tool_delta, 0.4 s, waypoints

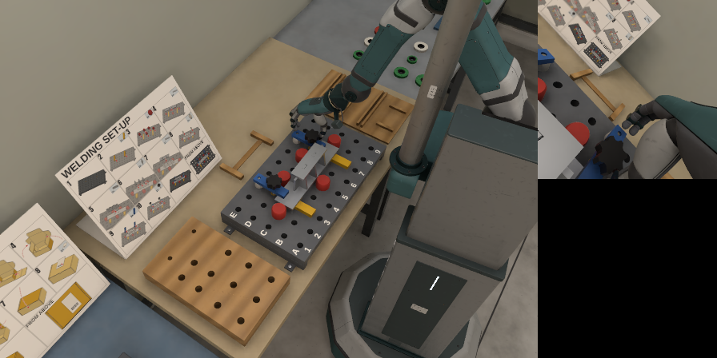R 116 1118 1013, -1 100 0, -88 -1 48, 63, tips 9 6 124, 23 84 125, 6 84 125. Base. Camera 2050, 0 80 60, 100 0 0

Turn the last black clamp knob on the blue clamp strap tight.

R510489500498487479491t506507500i501497500m501497500 B500500500
